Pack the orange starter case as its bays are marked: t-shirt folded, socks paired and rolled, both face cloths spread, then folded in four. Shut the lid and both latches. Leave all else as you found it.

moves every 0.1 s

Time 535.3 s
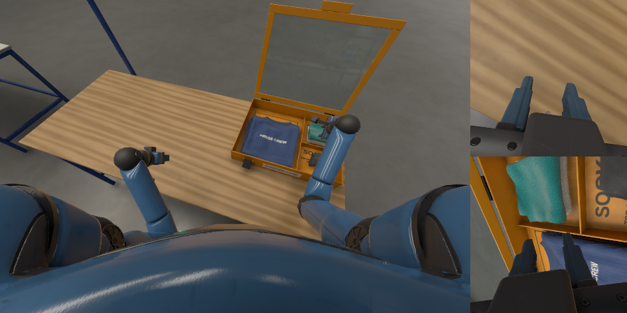C560 R607655376518582554474557422036e567646280 L413660340500586550600500501041e442653250 E500560

R500499500
R500496500e500497499 L500496500e500496500
R500490500e500490499 L500490500e500490500
R500483500e500484499 L500483500e500483500
R500478500e500480500 L500478499e500480501
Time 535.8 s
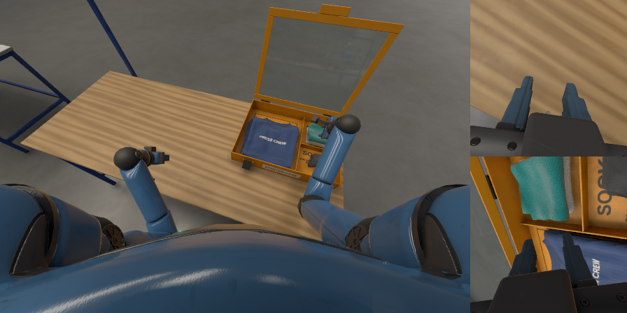C560 R607655376518582554474557422036e567645280 L413660340500586550600500501041e442653250 E500560

R500473499e501479502 L500473499e498479503
R500476499e500479501 L500476500e499480503
R500479500e500480500 L500480500e500480501
R500480501e500480499 L500481500e500480500
R500480500e500480499 L500480500e500480500
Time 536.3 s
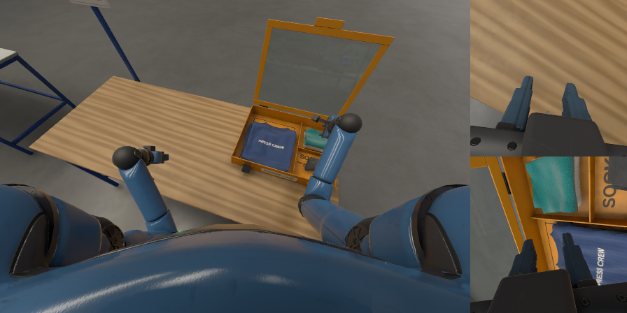C560 R607654376518582554474557422036e567645281 L413659340500587550600500501041e441653251 E500560

R500480500e499480499 L500480500e500480500
R500479500e500480499 L500479500e500480500
R500480500e500480499 L500480500e500480500
R500480500e500480499 L500479500e500480500
R500481500e499480499 L500480500e500480499
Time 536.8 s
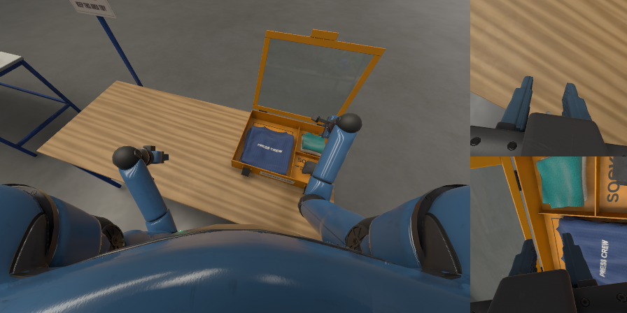C560 R607654376518582554474557422036e567645281 L413659340500586550600500501041e441653251 E500560

R500481500e499480498 L500481500e501479499
R500485499e499481497 L500486499e502479496
R500491499e499488497 L500491499e502486497
hold
L500500500
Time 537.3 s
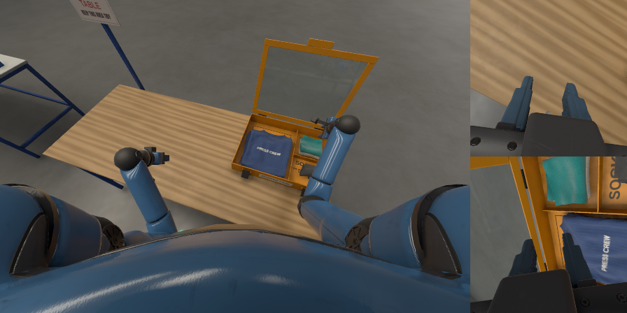C560 R607656376518582554474557422036e567646280 L413660340500586550600500501041e442653250 E500560

hold
hold
hold
hold
R502499498501501500500 B500500501
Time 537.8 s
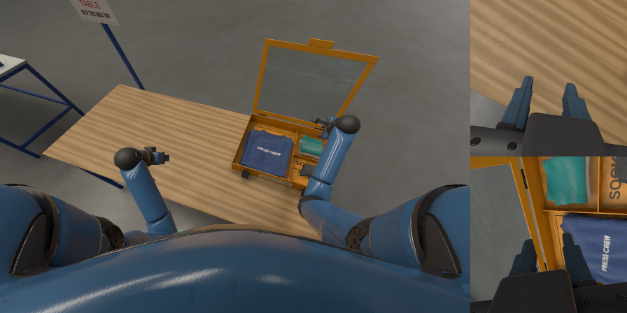C560 R607655375518582554474557422036e567646280 L413660340500586550600500501041e442653250 E500560

R504499497 B500500503
R505500496500501500500 B500500505
R506500495 B500500506
R507499494500501500500 B501499508
R509499492500502500500 B501499509
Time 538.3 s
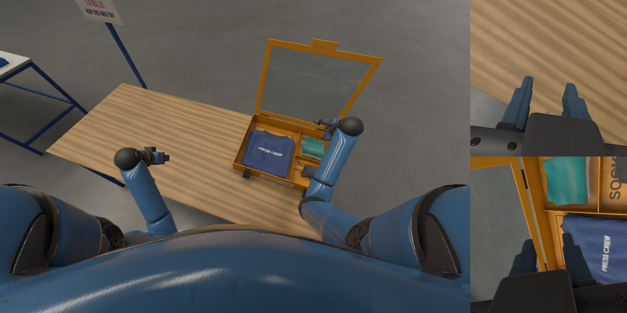C560 R610655373519582554473558423036e568646279 L413660340500586550600500501041e442653250 E500560

R511500491500503500500 B500499511
R512500489500503500500 B500500512
R513499488500503500500 B501500514
R514499486500503500500 B501499515
R514500486500503500500 B501499516
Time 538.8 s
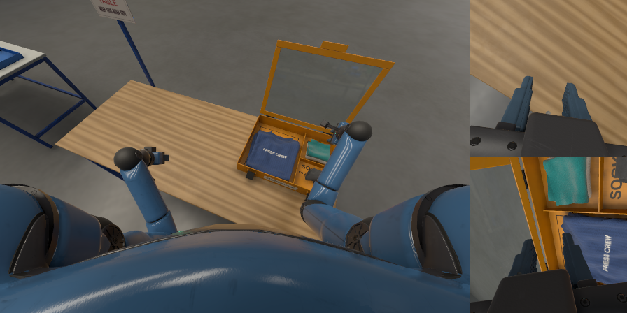C560 R617655367522582553469558425036e569647276 L413660340500586550600500501041e442653250 E500560

R516500485500504500500 B501499517
R517500483500504500500 B501499519
R518500482499504500500 B500499520
R518499481500504500500 B500499520
R517499480500504499500 B501499521
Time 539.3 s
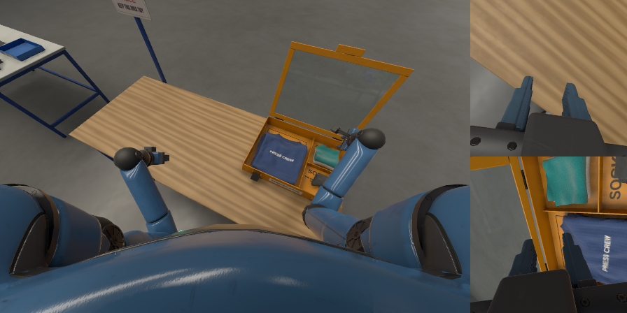C560 R626655358525582552463557427036e570648272 L413660340500586550600500501041e442653250 E500560

R518499478500504499500 B501499522
R519500478500505500500 B501499523
R519500478500505500500 B501499523
R519500477499505500500 B501499523
R518500476499505500500 B501499523
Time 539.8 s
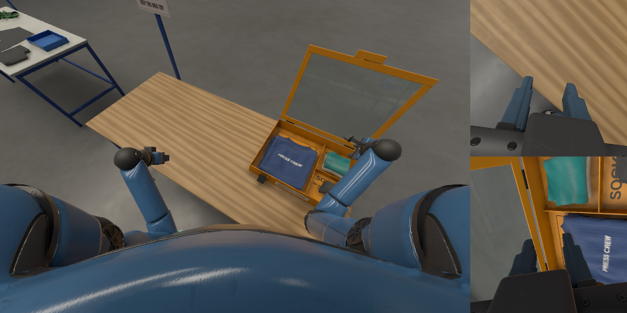C560 R636655345530582549457557430036e571649267 L413660340500586550600500501041e442653250 E500560

R518500475500505500500 B501498524
R518499474500505500500 B501498525
R518499474500505500500 B501499525
R517500475500505500500 B501499524
R516500475500505500500 B501499523
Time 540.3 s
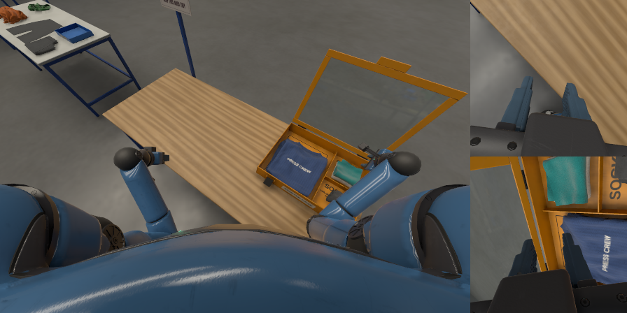C560 R646655332534582546451557435036e572650263 L413660340500586550600500501041e442653250 E500560

R515500474500505500500 B501499523
R514500474500504500500 B501499523
R514500475500504500500 B501499523
R513500476500505500500 B501499522
R512499476499505500500 B501499521
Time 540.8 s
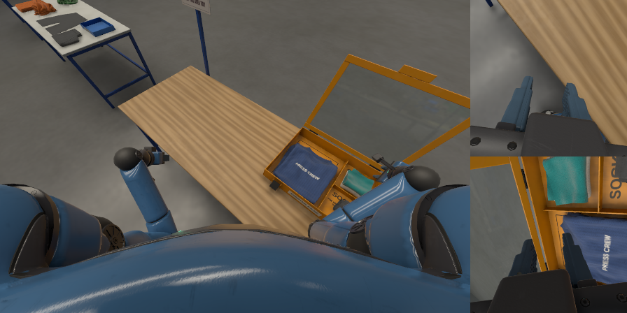C560 R654656318538582543445558440036e573650259 L413660340500586550600500501041e442653250 E500560

R511499477499504500500 B501499520
R511500478500504499500 B501499519
R510500479500504500500 B501499518
R509500480500503500500 B501499517
R508500482500503500500 B501499516
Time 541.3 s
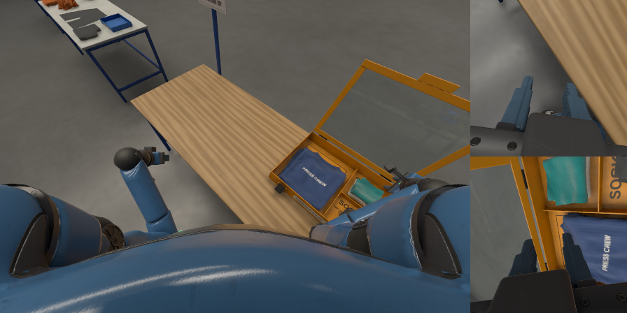C560 R660655306541582540441558443036e573650256 L413660340500586550600500501041e442653250 E500560

R507500483500503500500 B500499515
R506500484500503500500 B500499513
R505500486500503500500 B500500512
R504499488 B501500511
R503499490500501500500 B501499509
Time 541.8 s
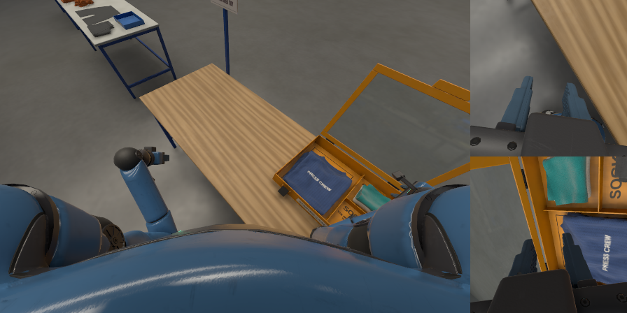C560 R663655298543582538438558446036e573650254 L413660340500586550600500501041e442653251 E500560

R503500491500502500500 B500499507
R503501493 B500500506
R502500495 B500500504
R501499496 B500500502
hold
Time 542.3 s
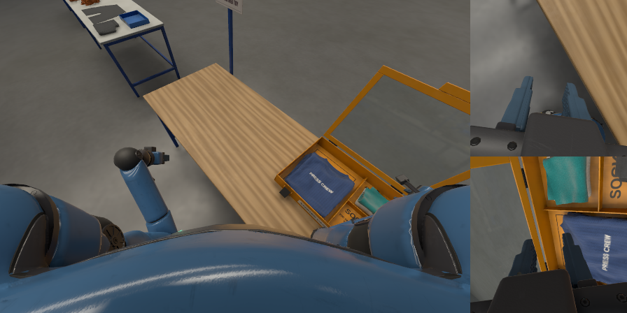C560 R664655294544582537437558447036e574650253 L413660340500586550600500501041e442653250 E500560

hold
hold
R501488509501500498504
R502476518503500497507
R503472521503500496500
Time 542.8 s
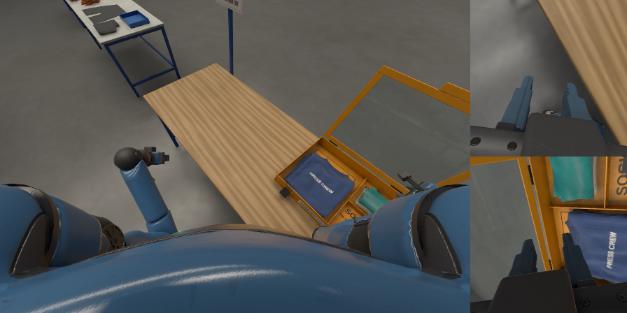C560 R664650298546580539439560449041e576650254 L413660340500586550600500501041e442653250 E500560

R504473521503500496505
R504473522503500496500
R504473522503500497504
R505474521503500497500
R506475521503500497503
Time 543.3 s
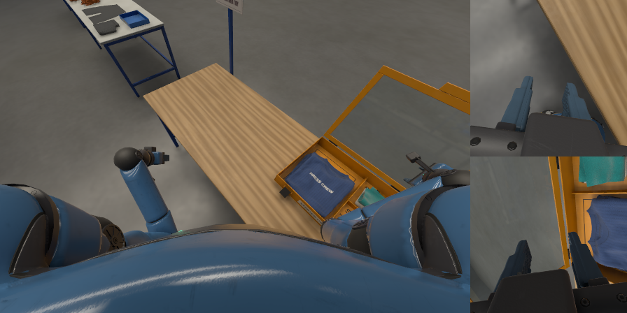C560 R667636310551574543443567452050e583646261 L413660340500586550600500501041e442653250 E500560

R506476522502500497500
R506476522502500497504
R507477521502500498500
R507477521502500499503
R508477522501500498500
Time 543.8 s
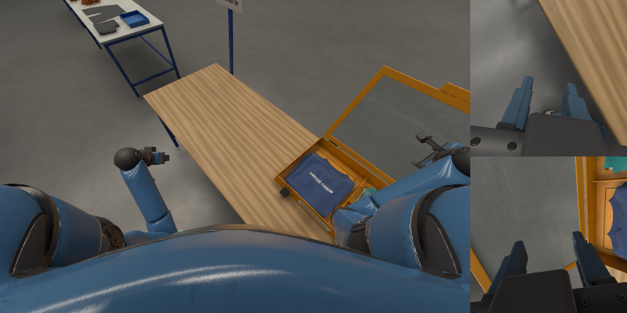C560 R670623322554571546446571455060e592641269 L413660340500586550600500501041e442653250 E500560

R508478522501500498504
R508478522
R509478523501500500504
R509477524
R509476524500500499505
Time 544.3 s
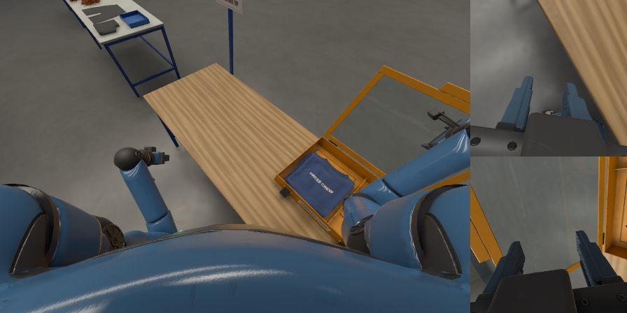C560 R675612333555569546447572456068e601632279 L413660340500586550600500501041e442653250 E500560

R510476525500500499500
R510477525501500499503
R511478525
R512480524500500500503
R513482523500500500500
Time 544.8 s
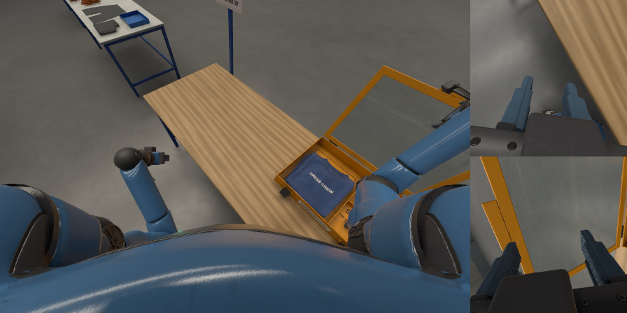C560 R681599348556569546447573456079e608619290 L413660340500586550600500501041e442653250 E500560

R514485523
R516489521
R518493518
R519496517
R520498517
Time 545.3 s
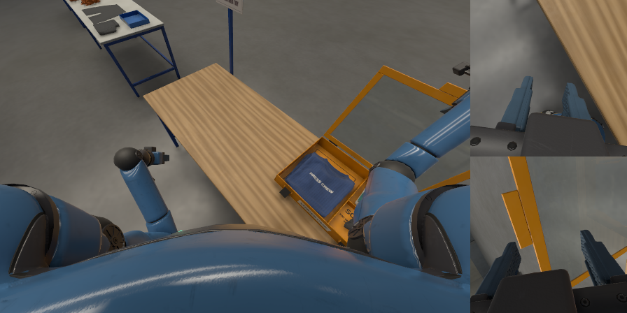C560 R691593360556569546447573456079e613608296 L413660340500586550600500501041e442653250 E500560

R521499518
R522499518500500500500
R522499518
R520499516500500500500
R512500510
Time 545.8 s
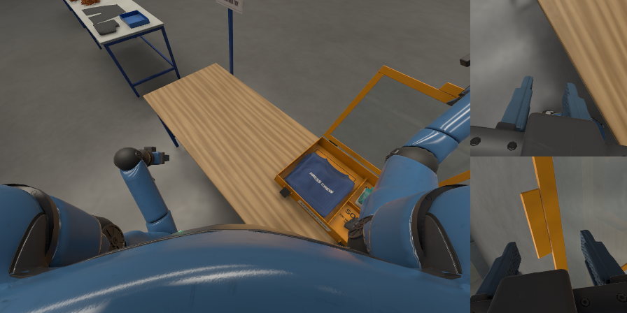C560 R702593369555569546447572456079e617595300 L413660340500586550600500501041e442653250 E500560

R504500503500500500500
hold
hold
hold
hold
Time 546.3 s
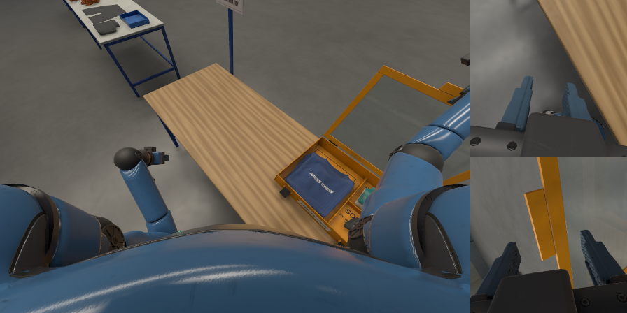C560 R703593370555569546447572456079e618594300 L413660340500586550600500501041e442653250 E500560

R503504503
R506508505
R507510506
R507510506500500501500
R507510506
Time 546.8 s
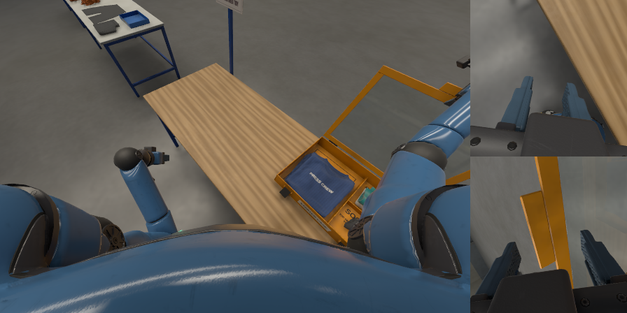C560 R706598373555570546446572455079e618592301 L413660340500586550600500501041e442653250 E500560

R507509505
R507509505499499500500
R507509506
R507510506
R506509505
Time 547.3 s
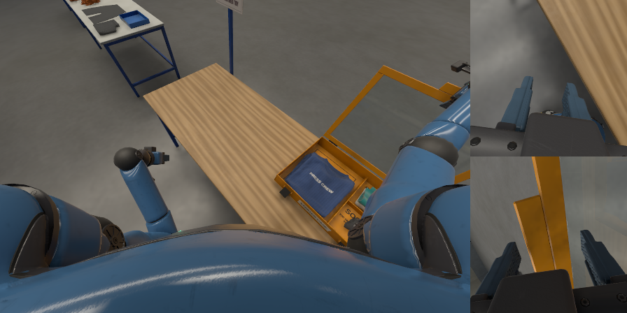C560 R710603376554571546446571454079e620587302 L413660340500586550600500501041e442653250 E500560

R503506503
R501501501
hold
hold
hold
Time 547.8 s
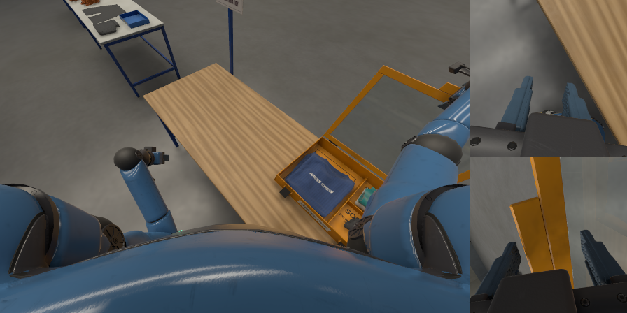C560 R711604377554570546446571454079e620586302 L413660340500586550600500501041e442653250 E500560

hold
R497502497499501501497
R495503495499501502500
R493503495
R493502494
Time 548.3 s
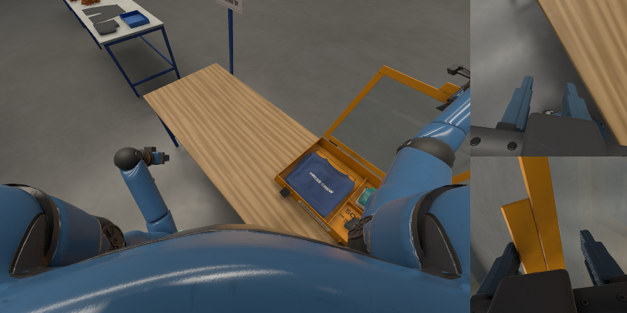C560 R709606375553572545445570454078e619589301 L413660340500586550600500501041e442653250 E500560

R492500493500500500492
R492499493499500501490
R491500492499500501500
R490501491499500501494
R491500491
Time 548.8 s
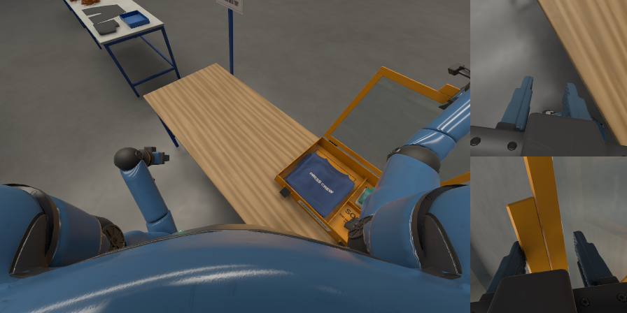C560 R704603371554571545445570455063e618596300 L413660340500586550600500501041e442653250 E500560

R491501492499500501496
R490500491
R490501491498500501495
R490500491
R490502491499500501497
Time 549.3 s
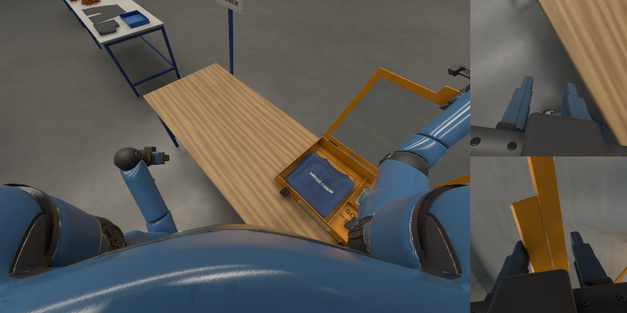C560 R699600367554571545445570455053e616601298 L413660340500586550600500501041e442653250 E500560

R491502491
R491502491499500501496
R491501491
R491502491499500501497
R491502491
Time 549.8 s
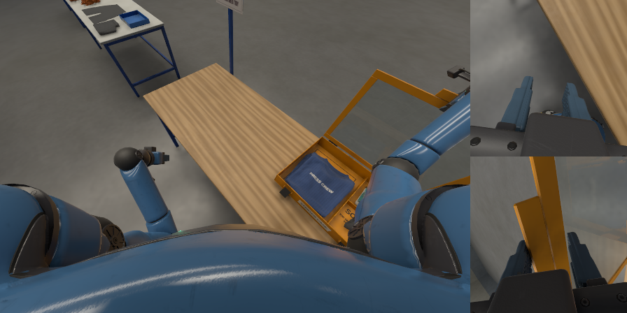C560 R693600362554571545445570455048e614607296 L413660340500586550600500501041e442653250 E500560

R490502491499500501497
R490502491
R490502491
R491501492
R491501492499500500496
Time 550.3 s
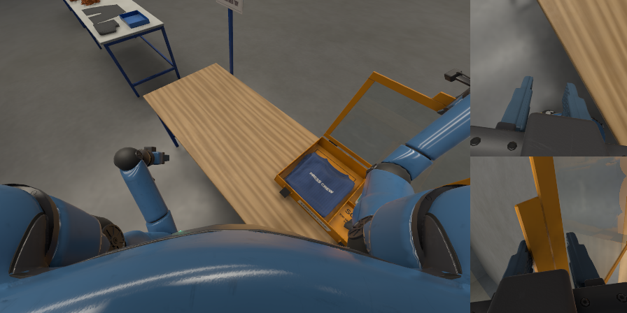C560 R688599358554572545445570455042e611611295 L413660340500586550600500501041e442653250 E500560

R490501491
R490501491
R490501491
R491500492
R494500495
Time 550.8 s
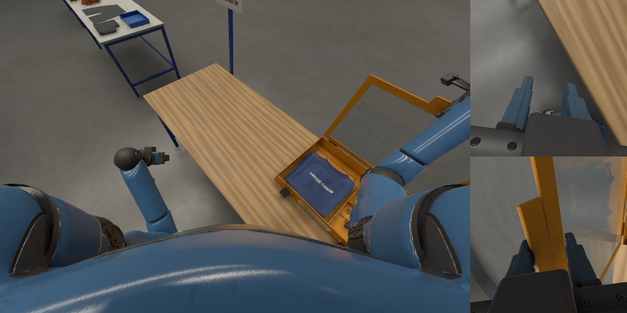C560 R683600353554572544445569454041e609616293 L413660340500586550600500501041e442653250 E500560

hold
hold
hold
R495500496500500500497
R490500491500500500495
R488501489
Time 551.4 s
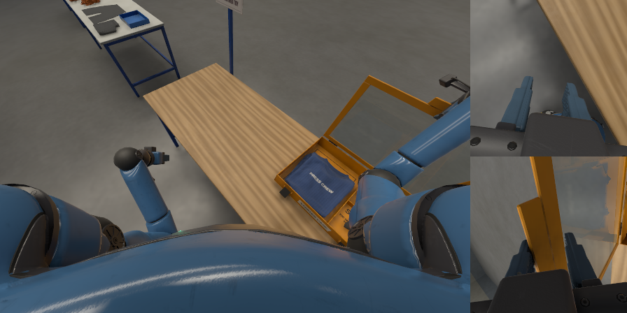C560 R681600352553572544445569454041e608618292 L413660340500586550600500501041e442653250 E500560

R487501489
R486502488501499500500
R487502488501499500497
R487503487500500500500
R486503488
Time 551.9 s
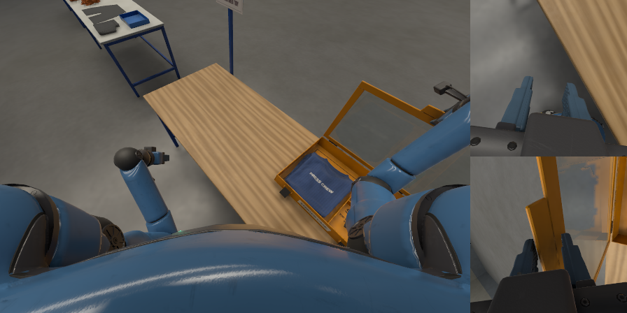C560 R673601345553571545445570454033e604623289 L413660340500586550600500501041e442653250 E500560

R484504487500500499500
R483504486501500499496
R482505485501500499500
R482506484501500499500
R482507485501500499500
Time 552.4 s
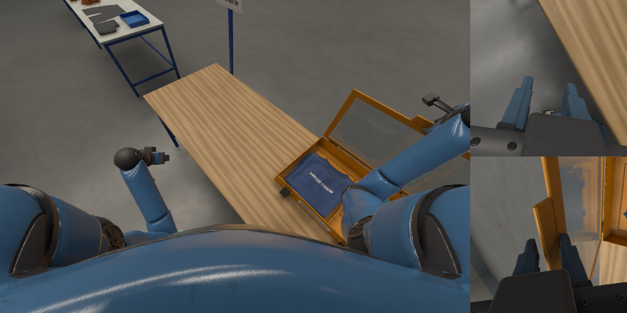C560 R663604337555569547447572455029e599631284 L413660340500586550600500501041e442653250 E500560

R483507485501500499497
R484507486501500499500
R485507487501500499500
R486507488501500499500
R486507488501500499500
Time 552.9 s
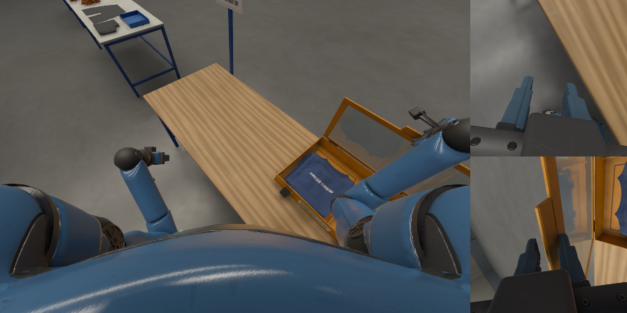C560 R654608329556567548448574457027e591638278 L413660340500586550600500501041e442653250 E500560

R486507488501500498500
R487508489501500498497
R487508489501500499500
R488508490501500499500
R493505494
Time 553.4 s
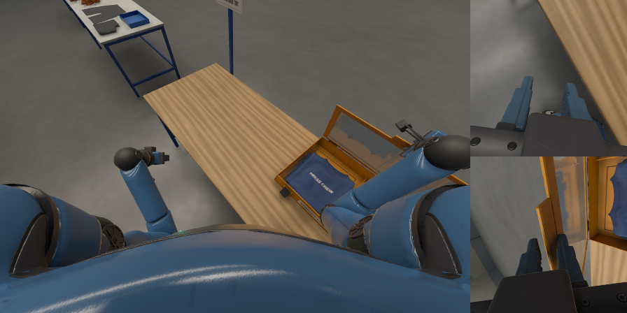C560 R647612323558565549450576459024e583644271 L413660340500586550600500501041e442653250 E500560

hold
hold
hold
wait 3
R501500502 B500500499
R500500504 B500500498
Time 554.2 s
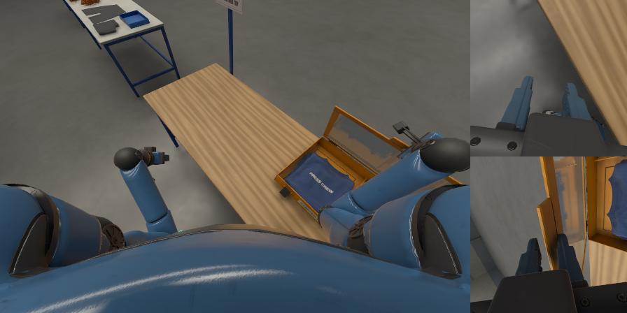C560 R646612323558565549450576459024e582645271 L413660340500586550600500501041e442653250 E500560

R499500505500499500500 B500500497
R498500506 B499500496
R497500508500498500500 B499501495
R497500509 B499501493
R496500510501498499500 B499501492
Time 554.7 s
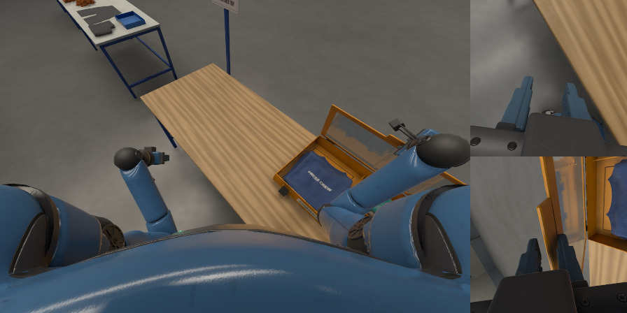C560 R644612327557565550451576457024e582644272 L413660340500586550600500501041e442653250 E500560

R495500511 B499500492
R494500512500498500500 B499500491
R494500513500497500500 B499501489
R493500514500497500500 B499501488
R492500515500497500500 B499501487
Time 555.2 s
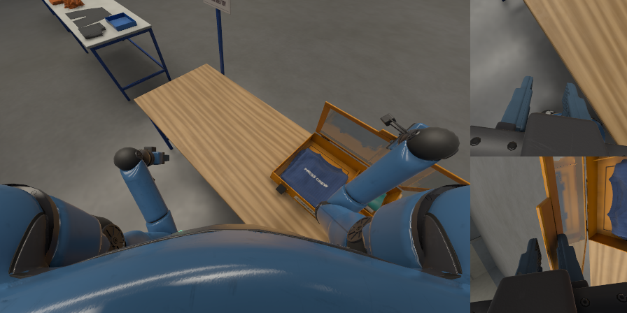C560 R641612333555565553453576455024e580644275 L413660340500586550600500501041e442653250 E500560

R491499516500497500500 B499501487
R491499517500497500500 B498501486
R490499518500497500500 B498501485
R489500518500497500500 B498501484
R488500519501496500500 B498501483
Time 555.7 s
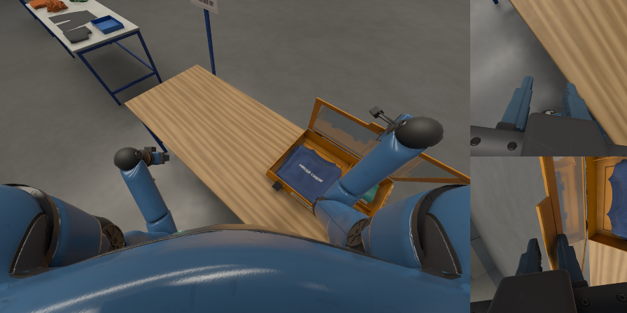C560 R636612341552565555455576453024e579643278 L413660340500586550600500501041e442653250 E500560

R487500519501496500500 B498501482
R486500520500496499500 B498502482
R486500520500496499500 B498502481
R484499521500496500500 B498502480
R483499522500496500500 B498501479
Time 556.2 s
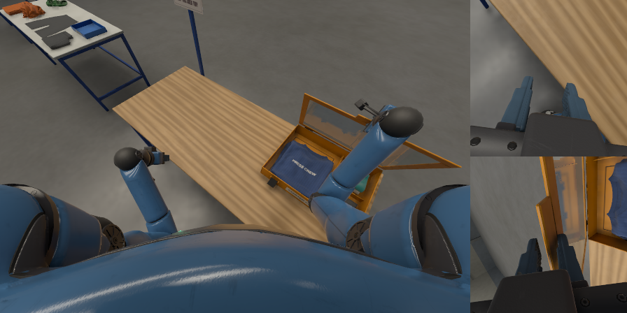C560 R627612353548565559459576450024e576642283 L413660340500586550600500501041e442653250 E500560

R483499522500495500500 B497501479
R483500522500495500500 B497502479
R482500522501496500500 B498502478
R480500522501496500500 B498502477
R479500523500495500500 B497502477
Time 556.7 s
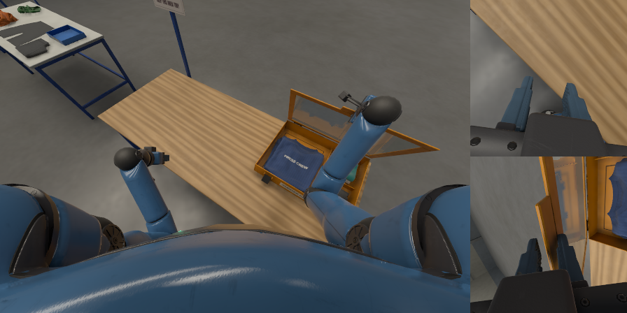C560 R616612365542565563463576447024e572641288 L413660340500586550600500501041e442653250 E500560

R479500523500495500500 B497502477
R478499522500495499500 B497501477
R478499522500495499500 B498501476
R477499522501494500500 B497502475
R477500521501495500500 B497502475
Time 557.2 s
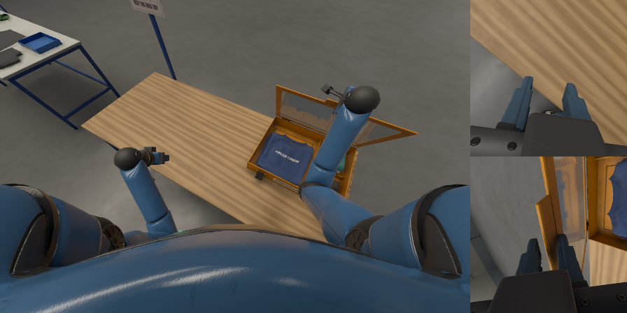C560 R603612377536564567469576443024e567639293 L413660340500586550600500501041e442653250 E500560

R476500521500495500500 B497502475
R475499520500495500500 B498502475
R475499520500495500500 B497502475
R475499520500495500500 B497502476
R474500519500495500500 B497502476
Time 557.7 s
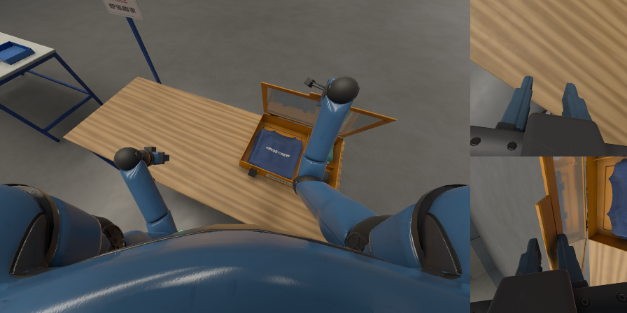C560 R590612388530565570474576440024e562637299 L413660340500586550600500501041e442653250 E500560

R474500518501494500500 B497502475
R473499518501494500500 B497502475
R474499518500495500500 B498502476
R473499517500495500500 B498502476
R473500516500495500500 B497502476
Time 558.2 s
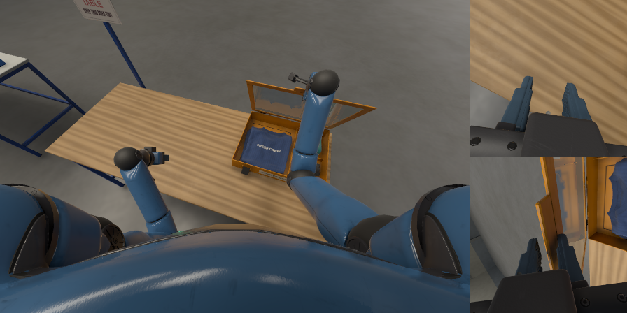C560 R575612398523565573480576438024e557634303 L413660340500586550600500501041e442653250 E500560

R473500516500495500500 B497502477
R474500514501495500500 B497501477
R474499514501495500500 B498501477
R475499513500496500500 B498502478
R475499513500496500500 B498502478
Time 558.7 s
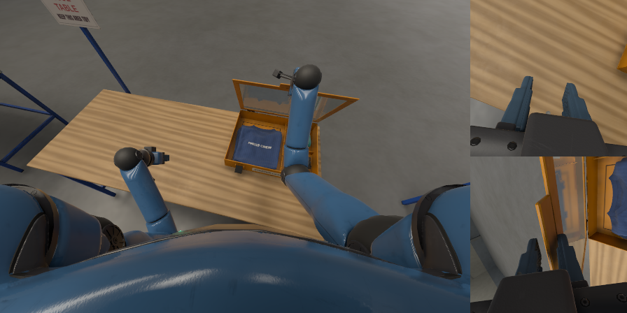C560 R560612406516565574485576437024e551632306 L413660340500586550600500501041e442653250 E500560

R475500512500496500500 B497502479
R475500511500496500500 B497501480
R476500510501496500500 B498501480
R477499509501496500500 B498501480
R479499509500496500500 B498502481
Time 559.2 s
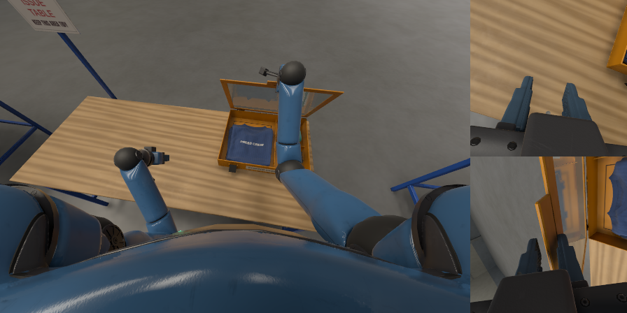C560 R548612411511565576490576436024e547629308 L413660340500586550600500501041e442653251 E500560

R479499509500496499500 B498502482
R480500508500496499500 B498501483
R480500507500496500500 B498501484
R482500506501497500500 B498501485
R483499506501497500500 B498501486
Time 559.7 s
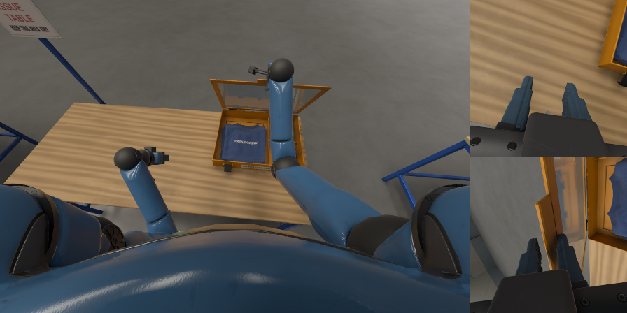C560 R537612415506565576495576436024e542627310 L413660340500586550600500501041e442653250 E500560

R483499505500497500500 B499501487
R484499505 B499501487
R485499505500498500500 B499501488
R487500504500497500500 B499501489
R488500503 B499501490
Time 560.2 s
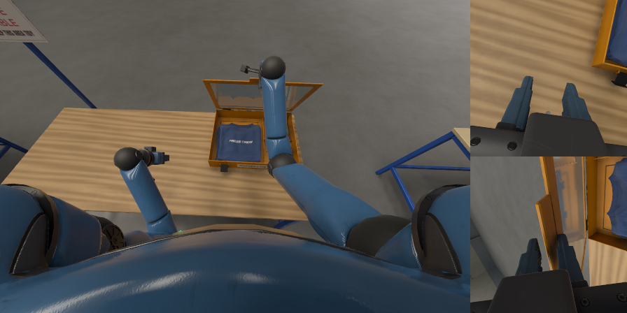C560 R528612417502565576498576435024e539625312 L413660340500586550600500501041e442653250 E500560

R490500503501498500500 B499501491
R491500503 B499500493
R492500502500499500500 B499500494
R493500502500499500500 B499500495
R495499502500499500500 B499501495
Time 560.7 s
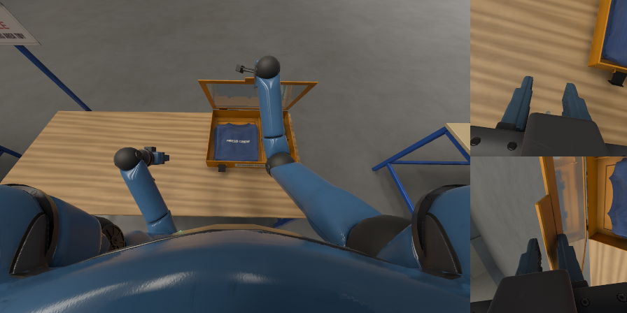C560 R523612418500565576499576435024e537624312 L413660340500586550600500501041e442653250 E500560

R496499501 B500501496
R497499501
hold
R499500501500499500500
hold
